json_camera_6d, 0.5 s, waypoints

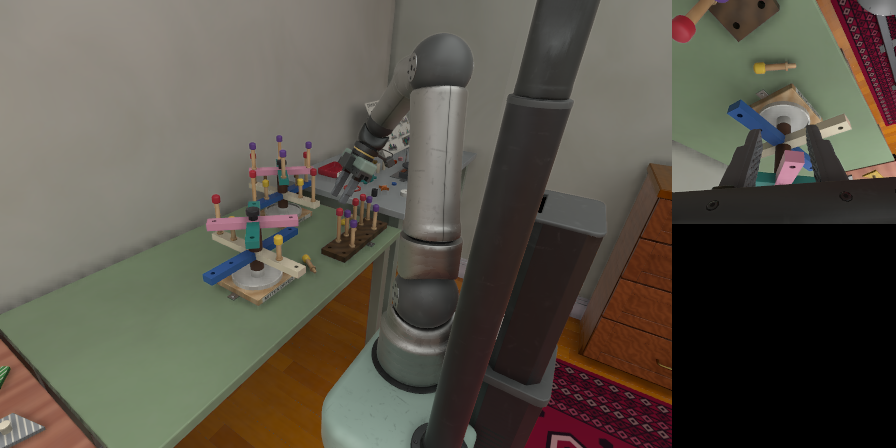R 10 -78 984, -49 84 25, 43 48 -76, 40. Base. Camera 618, 4 -89 -46
{"arm": {"position": [0.010, -0.078, 0.984], "rotation": [0.760, 0.264, 0.593, 0.430, 0.480, -0.765], "gripper": 0.040}, "base": [0.000, 0.000, 0.000]}

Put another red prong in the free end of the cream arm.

{"arm": {"position": [0.054, -0.143, 1.135], "rotation": [0.786, -0.110, 0.609, 0.592, 0.417, -0.689], "gripper": 0.040}, "base": [0.000, 0.000, 0.000]}
